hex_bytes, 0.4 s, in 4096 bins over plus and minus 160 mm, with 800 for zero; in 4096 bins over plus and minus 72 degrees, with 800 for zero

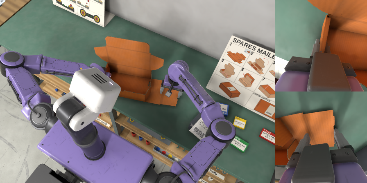R 137 1109 620, -8 100 2, 97 8 -24, 81. L -204 1108 715, 9 89 45, 97 2 -24, 13. Base. Camera 1131, -3 87 49, 100 3 0

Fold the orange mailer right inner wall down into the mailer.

7FF7035FA8AC80280526A800800800800800800EF8800800800
